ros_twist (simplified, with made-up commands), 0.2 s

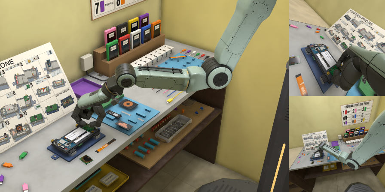R 537 439 39, 5 10 -99, 90 43 9, 3, tips 22 40 129, 24 72 131, 8 52 89, -13 49 80. Camera -282 1248 874, 48 -70 -52, -82 -57 1

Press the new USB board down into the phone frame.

twist: {linear: {x: 0.002, y: 0.023, z: 0.005}, angular: {x: 0.01, y: -0.07, z: 0.72}}
gripper: {position: 0.003}
thumb: {thumb_x: 0.000, thumb_y: 0.000, thumb_z: 0.000}
index: {index_x: 0.000, index_y: 0.000, index_z: 0.000}
middle: {middle_x: 0.000, middle_y: 0.000, middle_z: 0.000}
ring: {ring_x: 0.000, ring_y: 0.000, ring_z: 0.000}
